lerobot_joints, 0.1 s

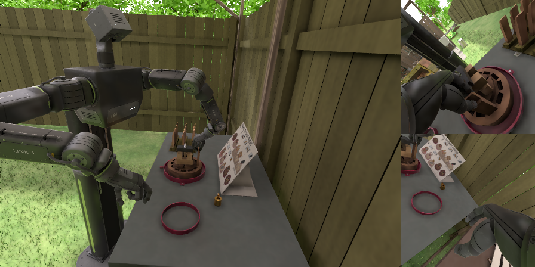R joints 93 90 -104 119 95 -44 -16, 433 -331 300, 0 1 -100, 76 65 1, 50, tips 13 8 105, 20 70 105, 5 71 105, -8 33 55, -17 32 50. L joints 100 -9 148 92 43 66 -29, 367 305 155, -2 -2 -100, 94 33 -3, 7, tips 13 -28 105, 20 -49 106, 5 -47 106, -8 -35 50, -18 -34 45. Torso joints 853. Base. Camera 773 -697 715, -34 86 -39, 92 39 5
{"right_j1.pos": 93.0, "right_j2.pos": 89.9, "right_j3.pos": -103.7, "right_j4.pos": 118.6, "right_j5.pos": 94.6, "right_j6.pos": -44.0, "right_j7.pos": -16.1, "right_grip.pos": 62, "right_thumb_x.pos": 12.5, "right_thumb_y.pos": 8.0, "right_thumb_z.pos": 104.7, "right_index_x.pos": 19.9, "right_index_y.pos": 70.4, "right_index_z.pos": 105.2, "right_middle_x.pos": 5.0, "right_middle_y.pos": 70.6, "right_middle_z.pos": 105.4, "right_ring_x.pos": -8.1, "right_ring_y.pos": 33.5, "right_ring_z.pos": 55.3, "right_little_x.pos": -17.5, "right_little_y.pos": 32.4, "right_little_z.pos": 49.8, "left_j1.pos": 100.4, "left_j2.pos": -9.0, "left_j3.pos": 147.5, "left_j4.pos": 91.5, "left_j5.pos": 43.4, "left_j6.pos": 66.0, "left_j7.pos": -29.0, "left_grip.pos": 9, "left_thumb_x.pos": 13.1, "left_thumb_y.pos": -28.1, "left_thumb_z.pos": 105.3, "left_index_x.pos": 20.0, "left_index_y.pos": -48.5, "left_index_z.pos": 105.9, "left_middle_x.pos": 5.4, "left_middle_y.pos": -47.4, "left_middle_z.pos": 105.9, "left_ring_x.pos": -8.1, "left_ring_y.pos": -34.6, "left_ring_z.pos": 50.2, "left_little_x.pos": -18.0, "left_little_y.pos": -33.8, "left_little_z.pos": 45.1, "t1.pos": 853.1, "forward.pos": 0.0, "left.pos": 0.0, "turn_left.pos": 0.0}

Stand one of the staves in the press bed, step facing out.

{"right_j1.pos": 93.0, "right_j2.pos": 90.0, "right_j3.pos": -103.7, "right_j4.pos": 118.6, "right_j5.pos": 94.6, "right_j6.pos": -44.0, "right_j7.pos": -16.1, "right_grip.pos": 62, "right_thumb_x.pos": 12.5, "right_thumb_y.pos": 8.3, "right_thumb_z.pos": 104.7, "right_index_x.pos": 19.9, "right_index_y.pos": 70.6, "right_index_z.pos": 105.2, "right_middle_x.pos": 4.9, "right_middle_y.pos": 70.4, "right_middle_z.pos": 105.4, "right_ring_x.pos": -8.1, "right_ring_y.pos": 33.5, "right_ring_z.pos": 55.5, "right_little_x.pos": -18.1, "right_little_y.pos": 32.4, "right_little_z.pos": 49.2, "left_j1.pos": 102.0, "left_j2.pos": -9.6, "left_j3.pos": 147.2, "left_j4.pos": 92.9, "left_j5.pos": 43.1, "left_j6.pos": 66.5, "left_j7.pos": -29.3, "left_grip.pos": 17, "left_thumb_x.pos": 13.1, "left_thumb_y.pos": -24.6, "left_thumb_z.pos": 105.3, "left_index_x.pos": 20.0, "left_index_y.pos": -52.6, "left_index_z.pos": 105.9, "left_middle_x.pos": 5.4, "left_middle_y.pos": -53.0, "left_middle_z.pos": 105.9, "left_ring_x.pos": -8.2, "left_ring_y.pos": -33.8, "left_ring_z.pos": 50.9, "left_little_x.pos": -17.7, "left_little_y.pos": -33.3, "left_little_z.pos": 45.4, "t1.pos": 853.1, "forward.pos": 0.0, "left.pos": -0.1, "turn_left.pos": 0.0}
